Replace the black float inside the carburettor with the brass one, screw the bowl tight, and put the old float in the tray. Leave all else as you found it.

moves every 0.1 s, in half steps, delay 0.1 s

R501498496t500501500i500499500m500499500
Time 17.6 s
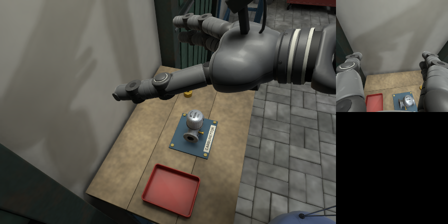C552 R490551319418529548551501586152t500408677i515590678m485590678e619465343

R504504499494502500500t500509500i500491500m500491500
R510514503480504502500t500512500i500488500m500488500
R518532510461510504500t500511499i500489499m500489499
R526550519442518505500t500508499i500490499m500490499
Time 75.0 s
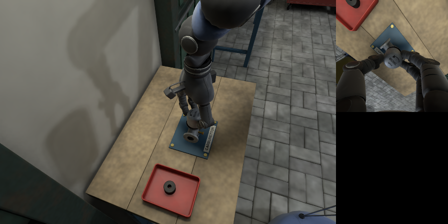C552 R508621339500600500462500592038t500469676i515530678m485531677e600506393

hold
hold
R500502500
R498500499
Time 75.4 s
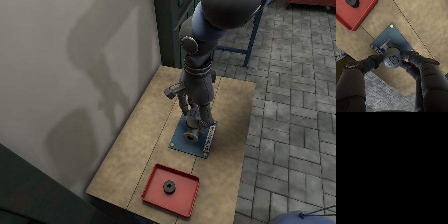C552 R508621339500600501462499592038t500469676i515530677m485531677e600506393

R498502499
R501504498500502500500
R499500496499514502500
R499500496499528502500
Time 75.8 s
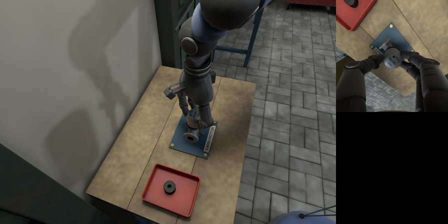C552 R508622340500600500466499594038t500469676i515530678m485531677e599507394

R497500495500546500500
R497500495500564500500e489518509
R497500497500582500500
R497500497500596500500
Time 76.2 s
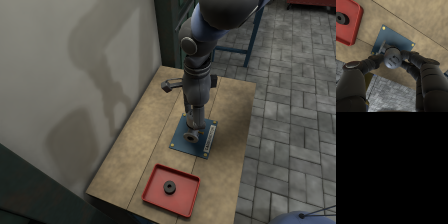C552 R507622340500600500511500599038t500470676i515530678m485531677e598510396

R497500497500598500500e491526516
R497500497499598502500
R496500499499598502500
R496500499500598500500
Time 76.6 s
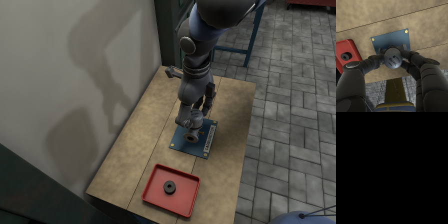C552 R507622340500600500574500567038t500470676i515530678m485531677e597516399

R496500499500598500500e493522510
R498498499501596503500
R498498499501594503500
R500500500499592502500e498514508
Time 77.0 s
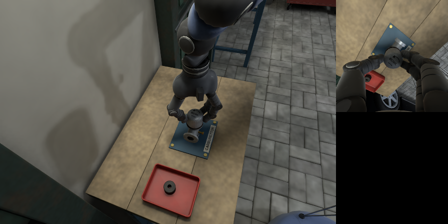C552 R507622341500600500600500502038t500470675i515531678m485531678e595520402

R500498500499592502500e505490497
R501498498499594502500
R501498498501594503500e497516510
R501498498502592501500e498516508
